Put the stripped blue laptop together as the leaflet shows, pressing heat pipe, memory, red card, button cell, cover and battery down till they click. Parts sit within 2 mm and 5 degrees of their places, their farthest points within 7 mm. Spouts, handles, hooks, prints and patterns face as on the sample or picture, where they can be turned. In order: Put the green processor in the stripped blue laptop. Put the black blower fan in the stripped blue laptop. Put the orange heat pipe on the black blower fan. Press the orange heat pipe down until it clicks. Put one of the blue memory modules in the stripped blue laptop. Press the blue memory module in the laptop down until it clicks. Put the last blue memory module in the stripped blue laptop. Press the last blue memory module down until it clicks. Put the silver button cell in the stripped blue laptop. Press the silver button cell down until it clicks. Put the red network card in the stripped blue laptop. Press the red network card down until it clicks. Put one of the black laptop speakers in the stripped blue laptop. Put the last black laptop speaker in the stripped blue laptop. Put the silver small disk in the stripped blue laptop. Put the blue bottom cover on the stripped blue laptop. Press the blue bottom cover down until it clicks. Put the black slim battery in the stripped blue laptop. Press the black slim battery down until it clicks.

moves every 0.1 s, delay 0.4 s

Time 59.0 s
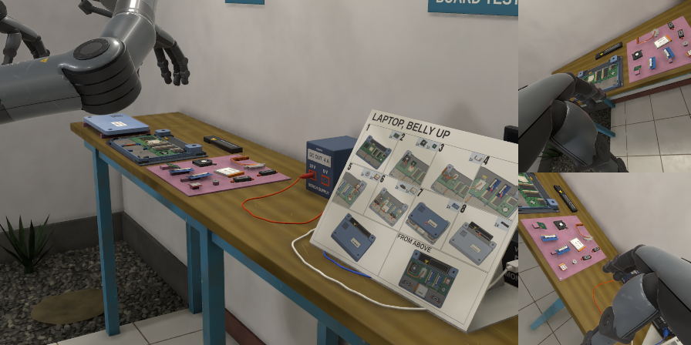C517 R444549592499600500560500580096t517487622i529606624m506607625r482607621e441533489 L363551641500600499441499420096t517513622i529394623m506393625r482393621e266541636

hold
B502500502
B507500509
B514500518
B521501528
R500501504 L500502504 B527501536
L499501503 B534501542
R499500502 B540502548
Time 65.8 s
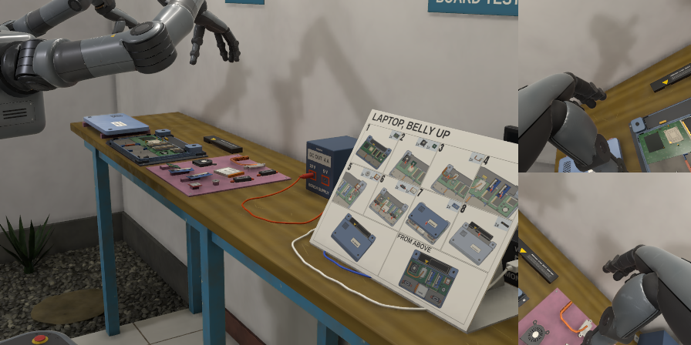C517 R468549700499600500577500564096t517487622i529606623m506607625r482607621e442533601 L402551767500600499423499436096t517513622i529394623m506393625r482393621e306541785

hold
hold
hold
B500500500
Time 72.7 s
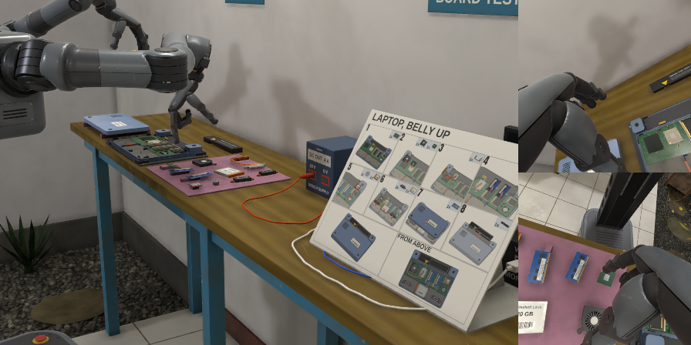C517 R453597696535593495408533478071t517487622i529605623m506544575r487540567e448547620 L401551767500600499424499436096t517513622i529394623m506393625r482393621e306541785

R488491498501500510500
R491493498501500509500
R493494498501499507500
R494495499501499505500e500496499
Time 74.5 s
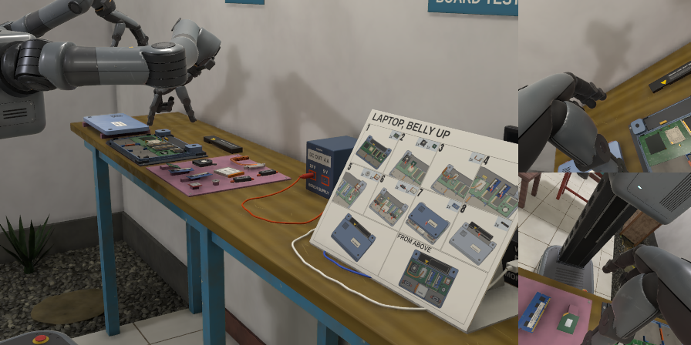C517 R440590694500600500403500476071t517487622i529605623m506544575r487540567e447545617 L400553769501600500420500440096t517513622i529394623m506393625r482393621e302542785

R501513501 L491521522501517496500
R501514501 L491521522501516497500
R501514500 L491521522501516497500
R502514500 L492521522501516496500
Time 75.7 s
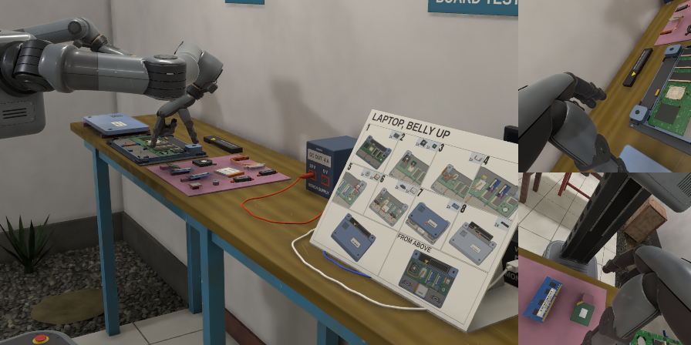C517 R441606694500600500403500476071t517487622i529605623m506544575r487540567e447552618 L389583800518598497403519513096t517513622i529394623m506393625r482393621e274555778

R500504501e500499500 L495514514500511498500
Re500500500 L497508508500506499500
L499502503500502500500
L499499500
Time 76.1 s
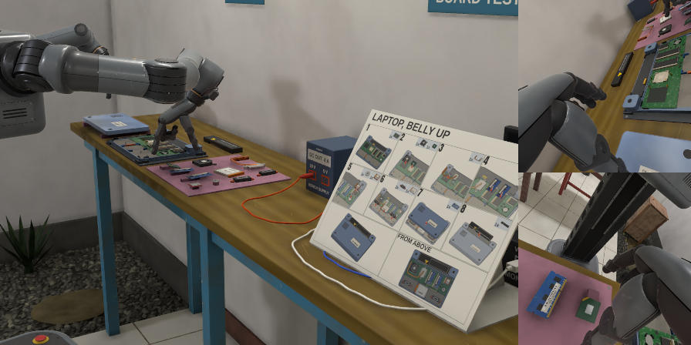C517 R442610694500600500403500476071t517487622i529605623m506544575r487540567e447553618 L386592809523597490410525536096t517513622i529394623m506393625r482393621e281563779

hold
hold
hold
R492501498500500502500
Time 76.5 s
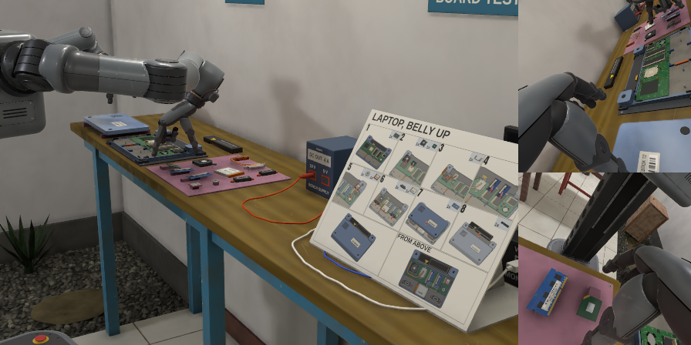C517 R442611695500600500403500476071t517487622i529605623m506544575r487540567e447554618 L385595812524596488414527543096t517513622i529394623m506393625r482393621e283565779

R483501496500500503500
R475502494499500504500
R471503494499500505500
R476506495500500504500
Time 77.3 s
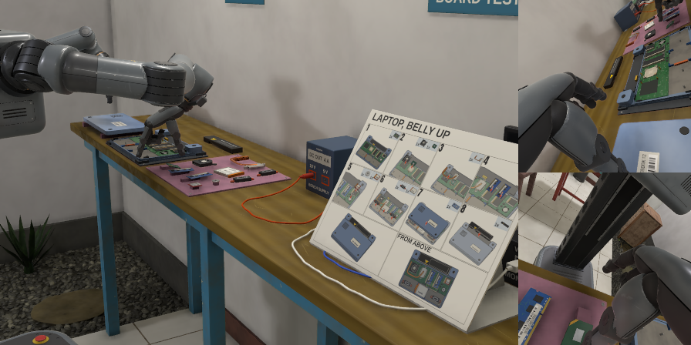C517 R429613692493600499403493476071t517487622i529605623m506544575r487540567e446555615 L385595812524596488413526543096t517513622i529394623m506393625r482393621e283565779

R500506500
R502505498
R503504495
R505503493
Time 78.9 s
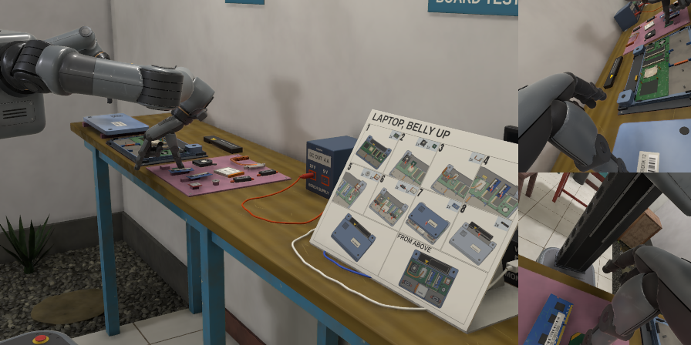C517 R431619686492600500403492476071t517486621i529605623m506544575r487540567e445556611 L385595812524596488413526543096t517513622i529394623m506393625r482393621e283565779

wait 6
R500497500t500501500
R500494500
R500492500
R500492500t499499500
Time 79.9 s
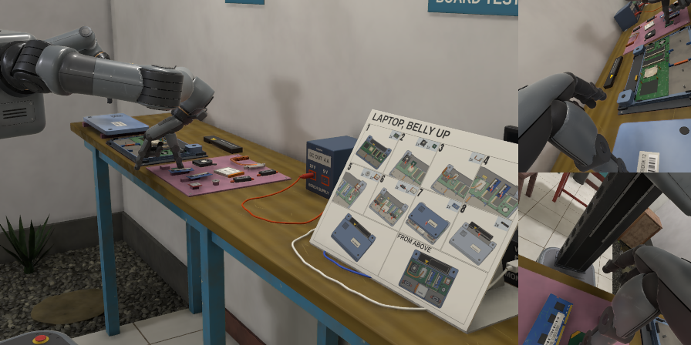C517 R431619686492600500403492476071t517487622i529605623m506544575r487540567e445556611 L385595812524596488413526543096t517513622i529394623m506393625r482393621e283565779

hold
hold
hold
hold
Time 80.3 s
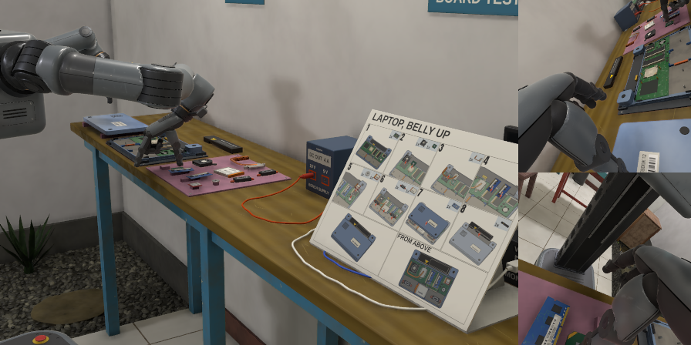C517 R431616686492600500403492476070t517488622i529605623m506544575r487540567e445555611 L385595812524596488413526543096t517513622i529394623m506393625r482393621e283565779

R502500500t500505502i499489502
R504500501t500510502i498484500
R507501503500500499500t500510501i498485498
R509501503500501498500t500512501i499488492
R511501504500501498500t500508500i499489485
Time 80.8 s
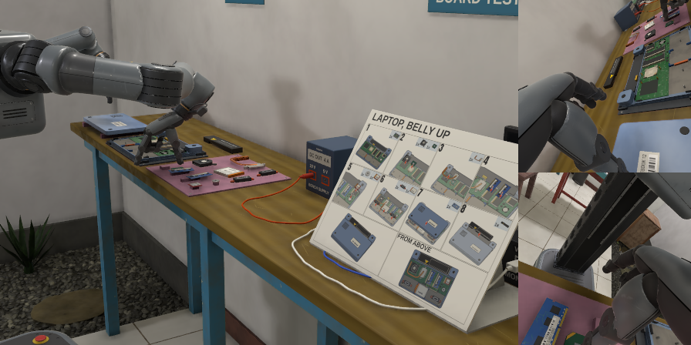C517 R431616686491600499403492476069t517488622i529603624m506544575r487540567e445555611 L385595812524596488413526543096t517513622i529394623m506393625r482393621e283565779

R512502504500500498500i499489487
R512502504500500498500t500502496i499492492
R512502504500501498500t500506492
R513502505501501498500t501512485
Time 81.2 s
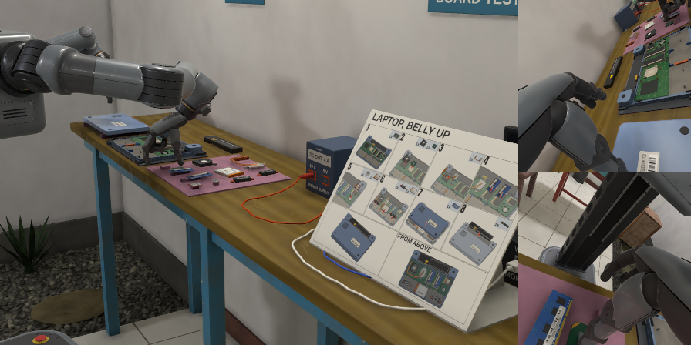C517 R435617687493600499403493477047t517500625i527585620m506544575r487540567e446555612 L385595812524596488413526543096t517513622i529394623m506393625r482393621e283565779

R512502505501501497500t500511486
R511501504t500508492e501498504
R510501503500500498500t500503503i500494498m500500499r500500499e501497504
R508501502t500498501i500499500
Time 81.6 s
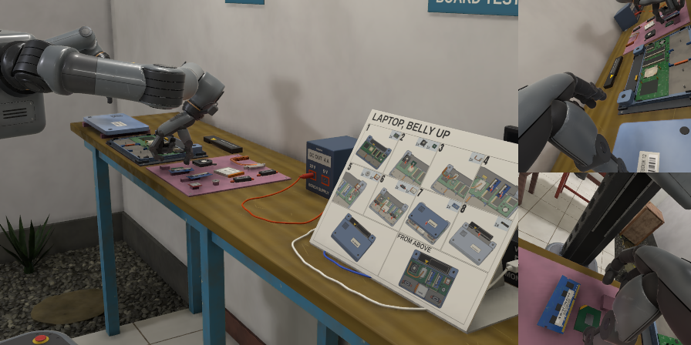C517 R440618689496600499403496478035t517507620i527575609m506544575r487540567e446556614 L385595812524596488413526543096t517513622i529394623m506393625r482393621e283565779

R505501502500500499500t500499499i500498499
Rt501509495i500493497m500500498r500500498
Rt502519494i499484493m500500497r500500497
Rt500498498i500504501m500500501r500500501
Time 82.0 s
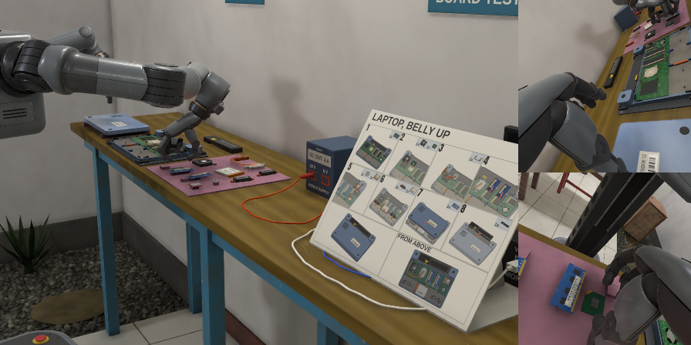C517 R446618691499600500402499478024t517516612i526571608m506544575r487540566e446556616 L385595812524596488413526543096t517513622i529394623m506393625r482393621e283565779

Rt499497499i500507503
Rt499491501i501512505
hold
R496506499501500500500
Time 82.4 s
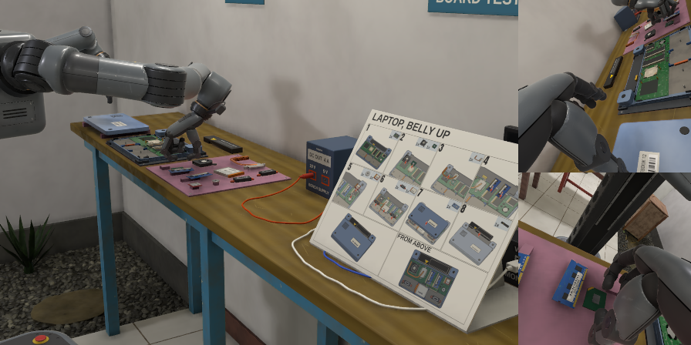C517 R446618691500600500402500478009t519528606i525562604m506544572r487540564e447556617 L385595812524596488413526543096t517513622i529394623m506393625r482393621e283565779

R492512499502499500500i500501500
R493514499
R497512500
R499508499
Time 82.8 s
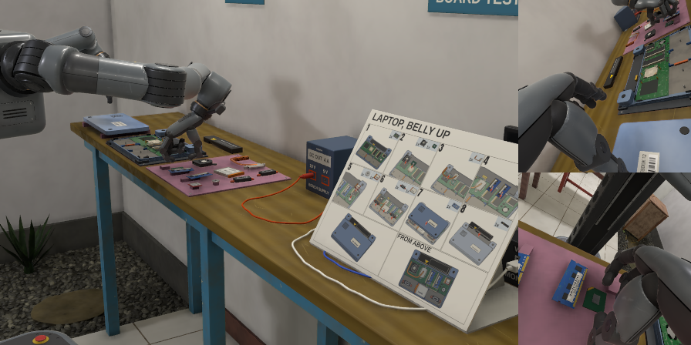C517 R446619691500600501402500479023t517519607i526573609m506544575r487540567e446556616 L385595812524596488413526543096t517513622i529394623m506393625r482393621e283565779

hold
hold
R500500500t500502500i500497500
Rt500505500i500495500
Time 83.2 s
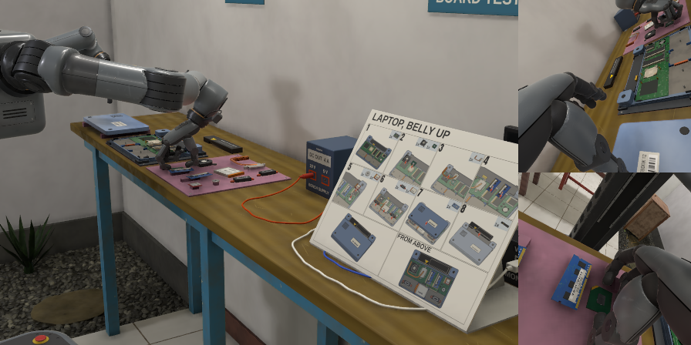C517 R444625691500600502403500478023t518519607i526574609m506544575r487540567e446558616 L385595812524596488413526543096t517513622i529394623m506393625r482393621e283565779

hold
Ri500495500
Rt500502500i500495500
Ri500495500
Rt500499500i500499500
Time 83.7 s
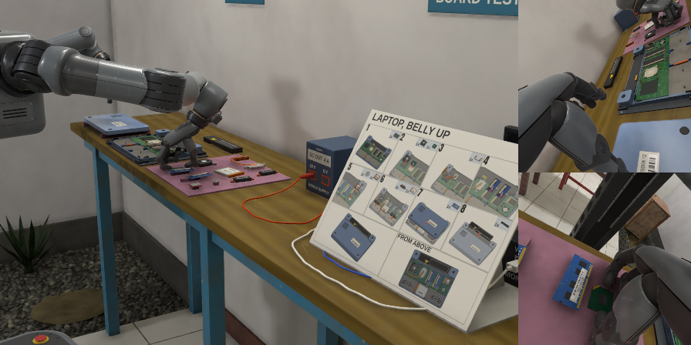C517 R444625691500600502403500478019t518521607i526570609m506544575r487540567e446558616 L385595812524596488413526543096t517513622i529394623m506393625r482393621e283565779

Rt500502499i500498498m500500497r500500497
hold
Rt500505499i499496499m500500497r500500497
Rt500504499m500500497r500500497
Rm500500497r500500497
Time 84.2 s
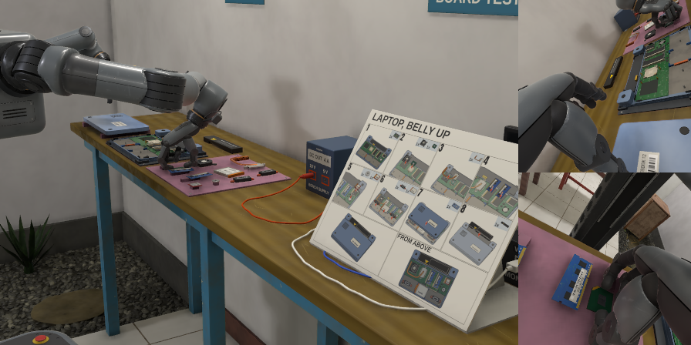C517 R444624691500600502403500478016t517522608i526567609m506544575r487540567e446558616 L385595812524596488413526543096t517513622i529394623m506393625r482393621e283565779

Rm500500497r500500497
R500499500
R500493500i500495498m500500497r500501498
R500485500
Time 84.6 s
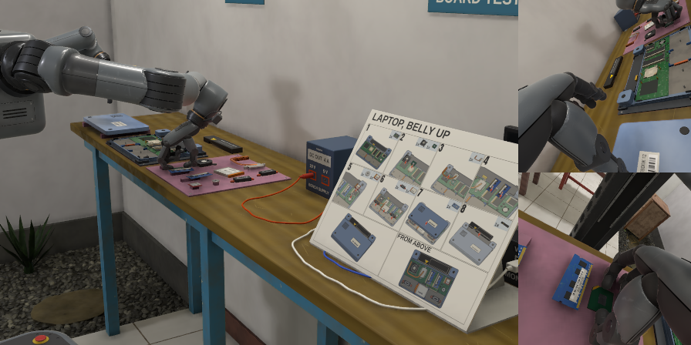C517 R444624691500600502403500478015t517524608i526567609m506544570r487540562e446558616 L385595812524596488413526543096t517513622i529394623m506393625r482393621e283565779

R499478502500501499500
R498475506500504500500m500501498r500501498
R495475514500508500500
R493477521500512500500e502492507
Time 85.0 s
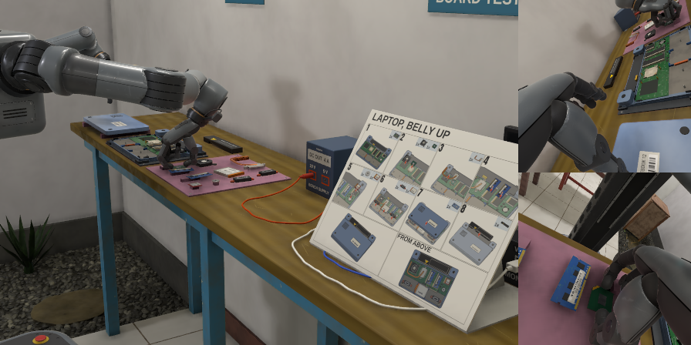C517 R444622691500600502403500478015t517524608i526567610m506544568r487541560e446558616 L385595812524597488413526543096t517513622i529394623m506393625r482393621e283565779

R490483526500515500500e502493509
R489489529500517500500
R489495529500518500500
R490498529500518500500
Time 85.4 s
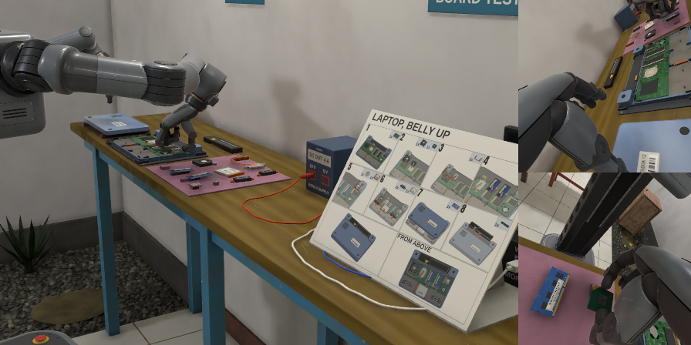C517 R442612695500600502401501486016t517524608i526567610m506545565r487542558e447554616 L385595812524596488413526543096t517513622i529394623m506393625r482393621e283565779

R490499529500517500500
R490500529500517500500
R489500529501518500500
R489500529501518500500e500500509
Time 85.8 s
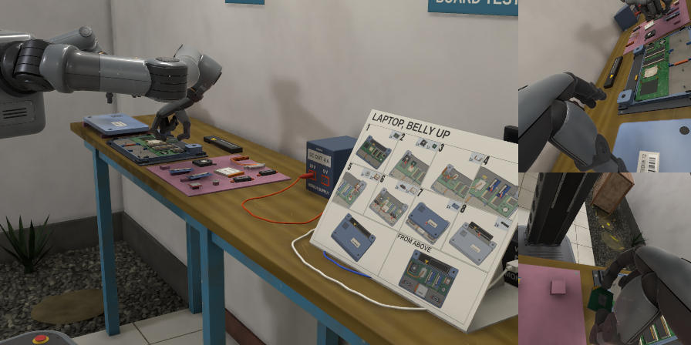C517 R437607710501600501401500516016t517524608i526567610m506545565r487542558e447554622 L385595812524597488413526543096t517513622i529394623m506393625r482393621e283565779

R489500529500517500500e500499512
R489500529500517500500e500498513
R489500529501517500500e499501512
R489500529501517500500e499501512
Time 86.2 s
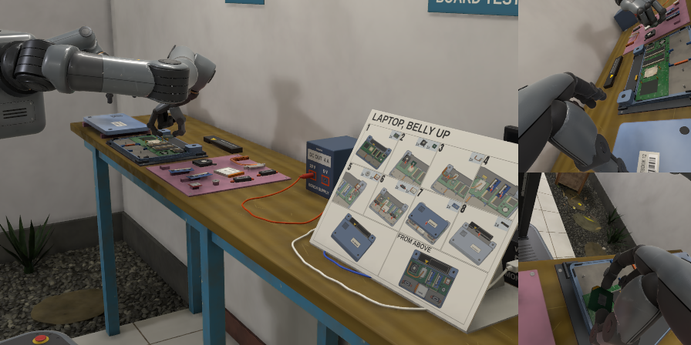C517 R433607721500600500408500538016t517524608i526567610m506545565r487542558e448555626 L385595812524597488413526543096t517513622i529394623m506393625r482393621e283565779

R489500529501518499500
R489501529500518499500
R489501529500517500500
R490501529501517500500
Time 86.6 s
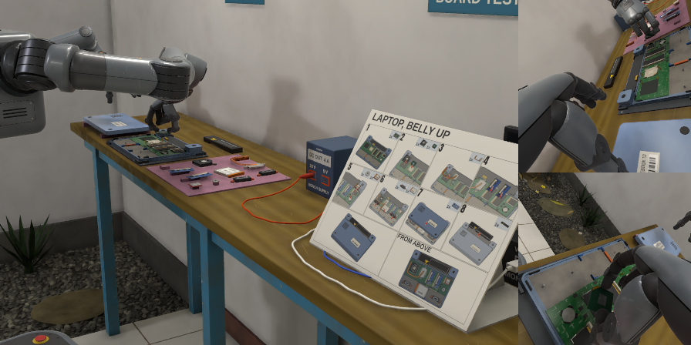C517 R429607734500600500421500561016t517524608i526567610m506545565r487542558e447555632 L385595812524596488413526543096t517513622i529394623m506393625r482393621e283565779

R490504529501518500500
R489507528501518500500
R490513527500516499500
R492518524500515499500e493507519
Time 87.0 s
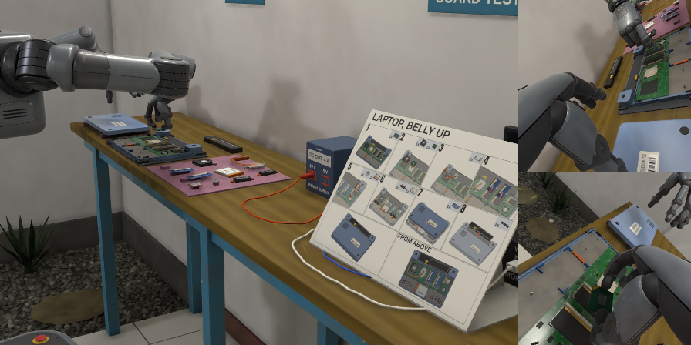C517 R424607749499600499442500582016t517524608i526567610m506545565r487542558e446555641 L385595812524597488413526543096t517513622i529394623m506393625r482393621e283565779

R495521515501510500500e495507512
R498520506
R500513501501501499500
hold
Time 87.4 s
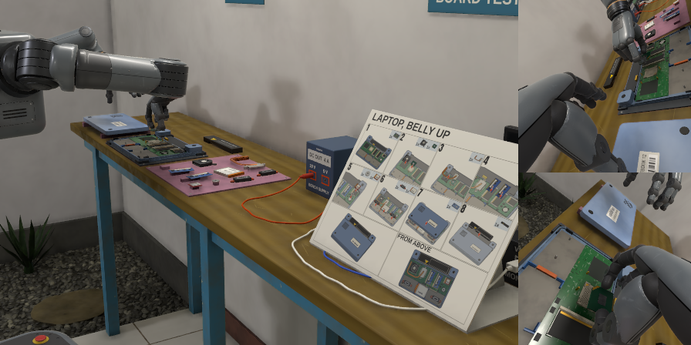C517 R419612761499600499464500593016t517524608i526567610m506545565r487542558e444557650 L385595812524597489413526543096t517513622i529394623m506393625r482393621e283565779

hold
hold
R499502499
R498504499
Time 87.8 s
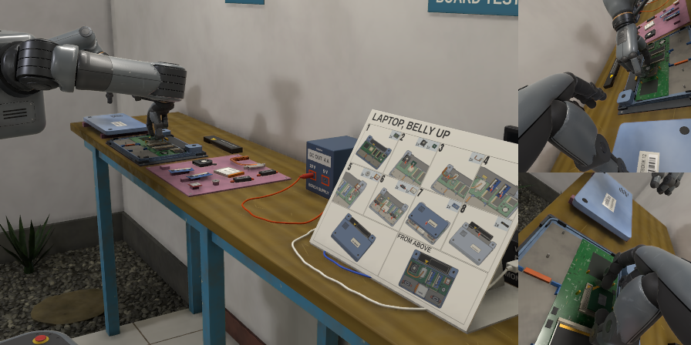C517 R419618763499600500468499595016t517524608i526567610m506545565r487542558e443559652 L385595812524597488413526543096t517513622i529394623m506393625r482393621e283565779

R498506500501500501500
R499506500
R500504500
hold
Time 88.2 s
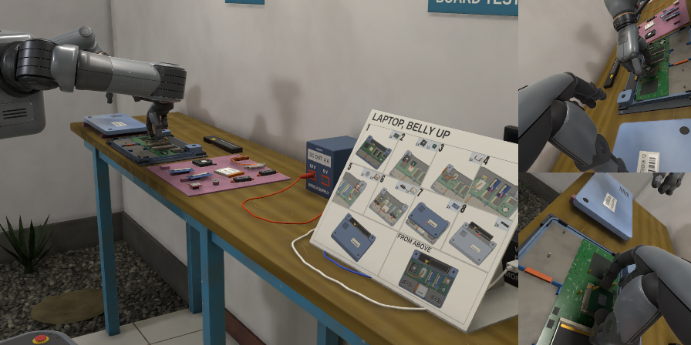C517 R418619763499600500468499595016t517524608i526567610m506545565r487542558e443560652 L385595812524596488413526543096t517513622i529394623m506393625r482393621e283565779

hold
hold
Rt501502499i500497499
Rt501500500i500499500
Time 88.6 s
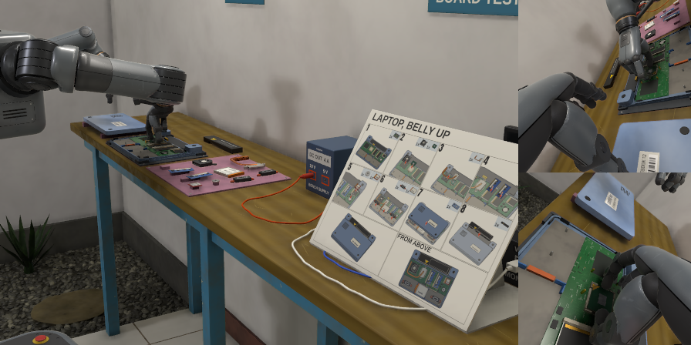C517 R418621763499600501468498595016t517524608i526567610m506545565r487542558e443561651 L385595812524596488413526543096t517513622i529394623m506393625r482393621e283565779

Rt500499500i500501500
Rt500498500i500502500
Rt499497500i500503500
Rt500496500i501504500
Rt500496500
hold
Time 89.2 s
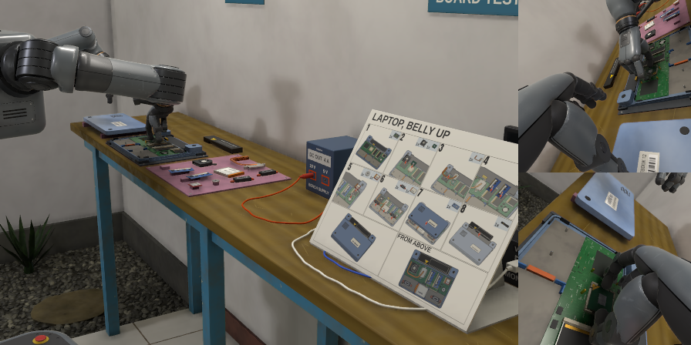C517 R418621763499600501468498595017t517523608i526568610m506545565r487542558e443561651 L385595812524596488413526543096t517513622i529394623m506393625r482393621e283565779

R501498499t500497500
R501494499
R500489500t500500501i500501500m500500502r500500501
R499488501t500502500m500499505r500499505
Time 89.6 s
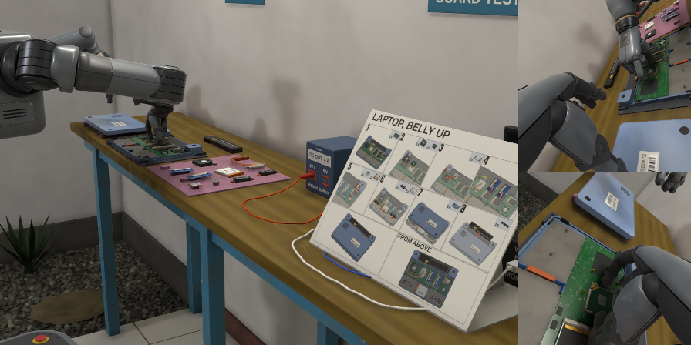C517 R418620763499600501468498595022t517519608i526572610m506545565r487542558e443561651 L385595812524596488413526543096t517513622i529394623m506393625r482393621e283565779

R499491500t500503500m500499507r500498506
R500496500i500500499m500499507r500499506
Ri500499499r500499504
Rm500500503r500500503
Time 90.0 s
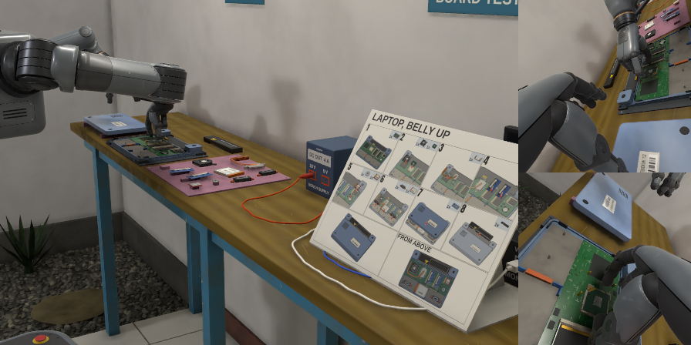C517 R418617763499600501468498595024t517518608i526573610m506544567r487542559e443559651 L385595812524596488413526543096t517513622i529394623m506393625r482393621e283565779

hold
R501496498t500494500i500506500
R503488496t500491503i501509504
R509483489500499500500
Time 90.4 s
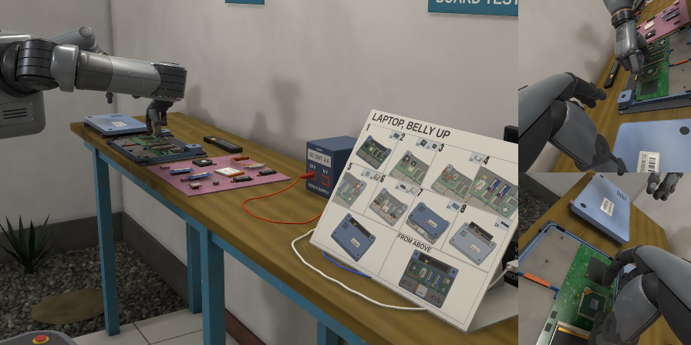C517 R418616763499600501468498595021t517520608i526572609m506543574r487540565e443559651 L385595812524596488413526543096t517513622i529394623m506393625r482393621e283565779

R517482478
R524485468499498500500
R529492462499498500500e508490464
R531497460499498500500e506491462
R531499459499498500500e504490461
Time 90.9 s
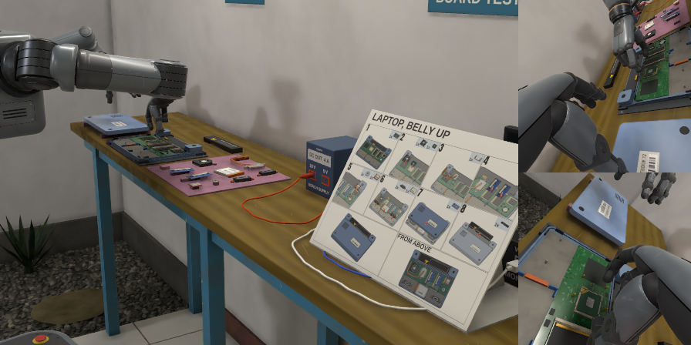C517 R421610759499600502467498594033t517513610i527580612m506543575r487540566e446555645 L385595812524596488413526543096t517513622i529394623m506393625r482393621e283565779

R531500459499498500500 Le500498501
R532500459499498500500
R532499459499498500500
R532501458499498500500 L500501499
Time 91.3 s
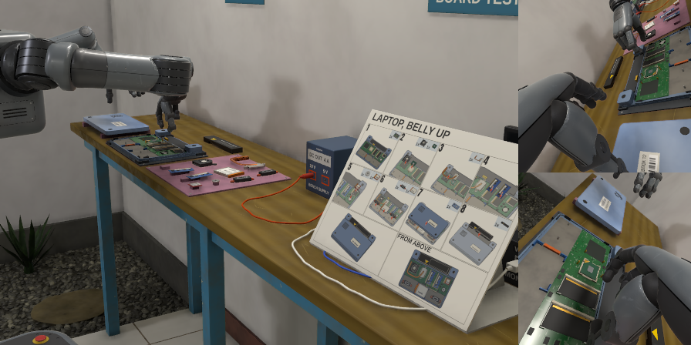C517 R432607745499600501465499594034t517512611i527581613m506543575r487540566e448552633 L385595812524596488413526543096t517513622i529394623m506393625r482393621e283565779

R531501460499498500500
R529503462499498500500
R527507465499498500500
R523513470
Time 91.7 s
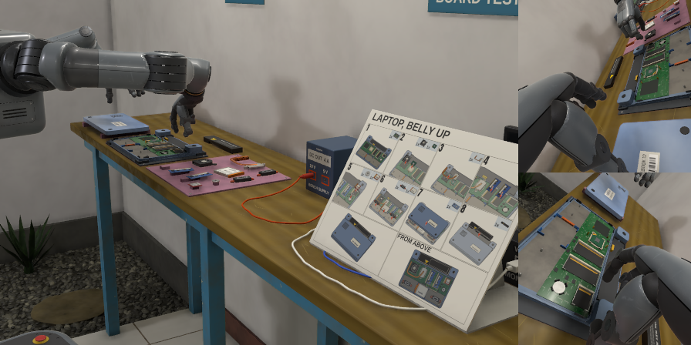C517 R446607726500600500462499593034t517512611i527581613m506543575r487540566e447548616 L385595812524596488413526543096t517513622i529394623m506393625r482393621e283564780

R517517479499499500500
R509519489
R502515497
R500507499500500500500
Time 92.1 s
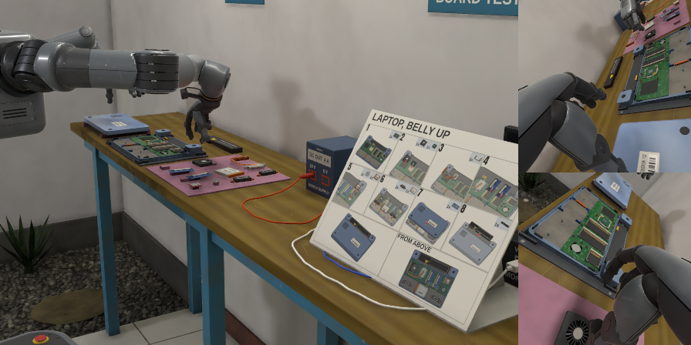C517 R458609709500600500460500592034t517512611i527581613m506543575r487540566e444546604 L385595812524596488413526543096t517513622i529394623m506393625r482393621e283564780

hold
hold
hold
R500507504501500499500
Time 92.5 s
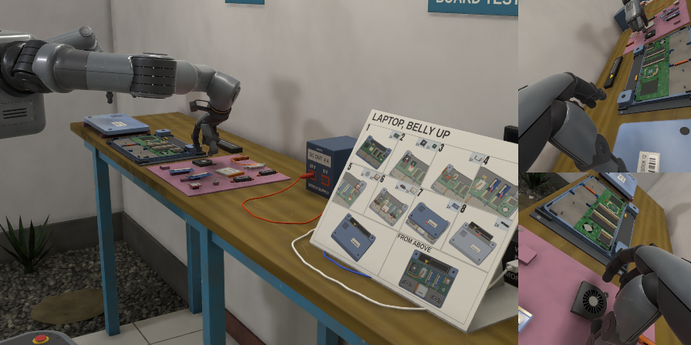C517 R463616703500600499459500591034t517512611i527581613m506543575r487540566e443549602 L385595812524596488413526543096t517513622i529394623m506393625r482393621e283564780

R499514507502500499500
R499515506
R499512503501500500500
R500507501
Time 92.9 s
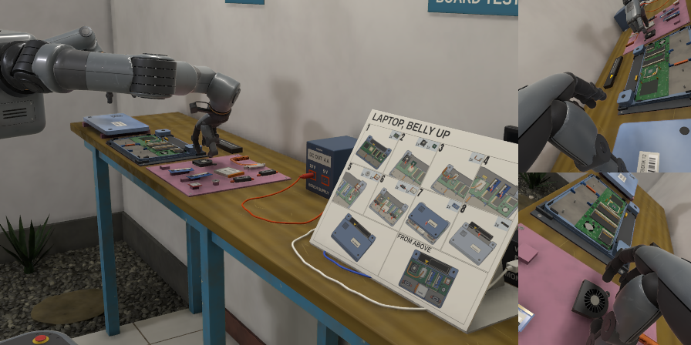C517 R463616703500600500459500591034t517512611i527581613m506543575r487540566e443549602 L385595812524596488413526543096t517513622i529394623m506393625r482393621e283564779

hold
hold
Rt500503497i500497496
Rt500505497i499495496
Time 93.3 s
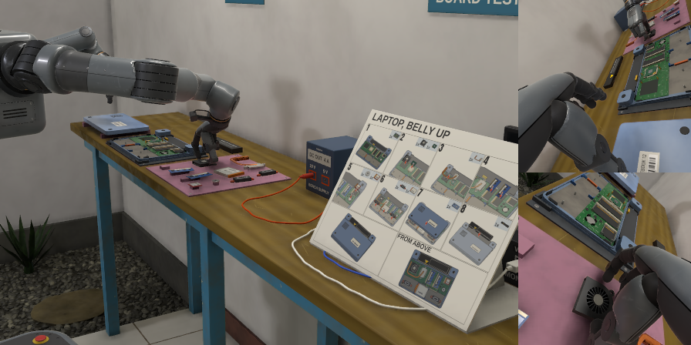C517 R463623705500600502459499591034t517512611i527581613m506543575r487540566e443552603 L385595812524597488413526543096t517513622i529394623m506393625r482393621e283564779

Rt500505497
Rt500504499i500496499
Rt500506499i499495500
Rt500505500
Rt500502500i500498500
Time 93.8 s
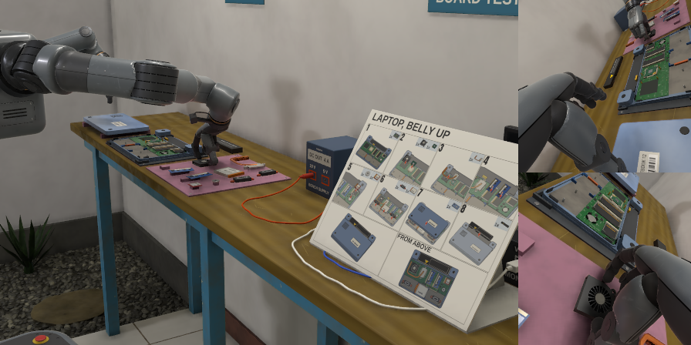C517 R463623706501600502459499591030t517514609i527578610m506543575r487540566e443552603 L385595812524596488413526543096t517513622i529394623m506393625r482393621e283564779

Rt501503499i500497499m500500498r500500499
Rm500500497r500500497
Rt501505499i500496499
Ri500496499m500500497r500500497
hold
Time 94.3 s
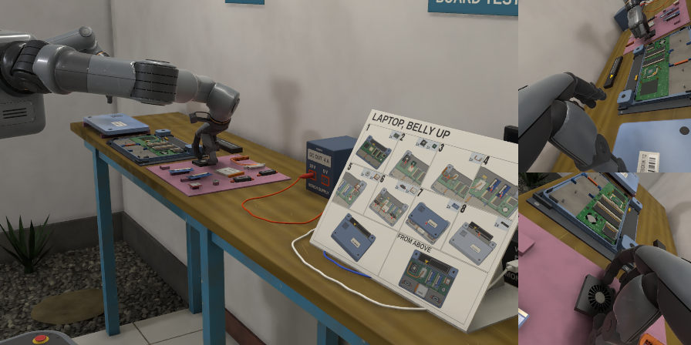C517 R463623705501600502459499591025t517518608i527575609m506544574r487540566e443552603 L385595812524596488413526543096t517513622i529394623m506393625r482393621e283564780

hold
R500493500t501506499i500495499m500500498r500501499e500492498
R499485500
R498478502500502500500t501507499i500493498m500500498r500501498
R495475506500505500500
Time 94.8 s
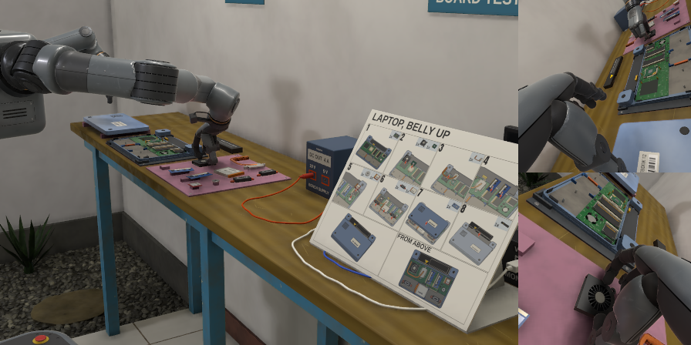C517 R463623705501600502459499591025t517518608i527575609m506544570r487540562e443552603 L385595812524596488413526543096t517513622i529394623m506393625r482393621e283564780

R489476513500510500500t501508498i499492497m500501498r500501497
R485480520500514500500
R483487523499516500500t501510498i499491497m500500497r500501498
R481492524499517499500
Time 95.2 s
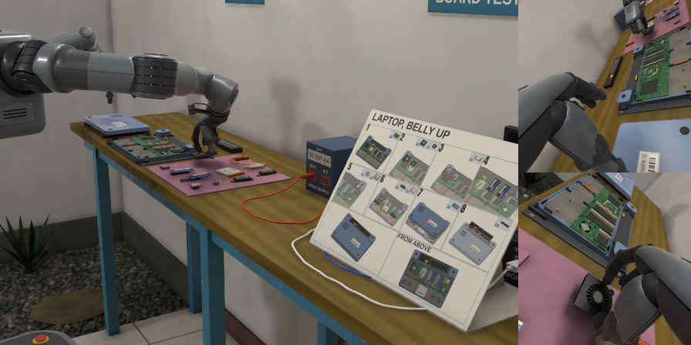C517 R462616706501600502461499592024t517518608i526574609m506544568r487541561e443549603 L385595812524596488413526543096t517513622i529394623m506393625r482393621e283564780

R480496525500518499500t502510497i499490496m500500497r500500498
R480498525501518500500
R481498525501518500500
R481500524501518500500
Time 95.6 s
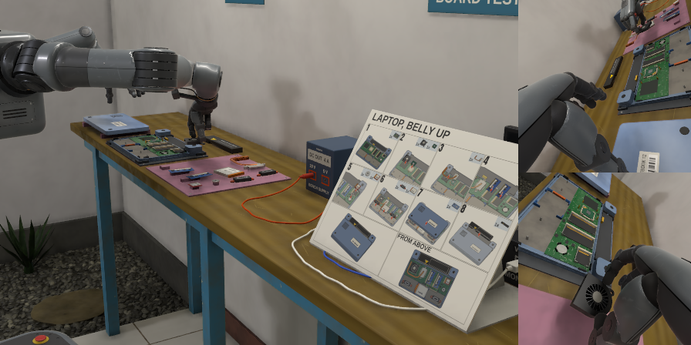C517 R456608715501600500481500598024t516519608i526574609m506544566r487542558e444546604 L385595812524596488413526543096t517513622i529394623m506393625r482393621e283564780

R481500524500518500500
R481500524500518500500e503513527
R482499525501517500500e502512529
R481500525501517500500e500514533
